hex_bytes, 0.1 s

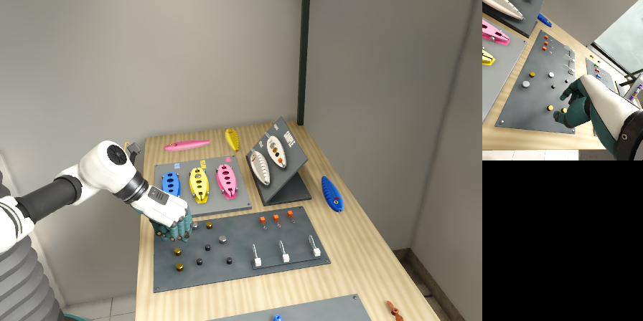R -167 588 634, 0 100 0, 100 0 -9, 16, tips 15 25 124, 15 68 125, 6 44 74, -10 41 66, -22 39 60. Base. Camera 646, -2 53 85, 100 4 0

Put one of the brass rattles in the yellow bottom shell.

814807876800800800D5C800800800800800800800800800800800800800800800800800800
